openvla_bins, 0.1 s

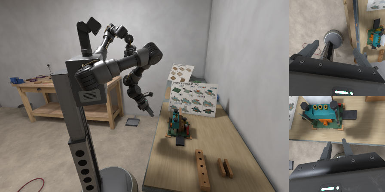R 54 125 1008, 58 74 33, 5 38 -93, 34. L -117 -278 1252, 6 93 37, 74 21 -64, 110. Base. Camera 691, -5 -93 -37

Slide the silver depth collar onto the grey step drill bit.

125 128 128 128 128 128 78 128 128 128 128 128 128 255 128 128 128
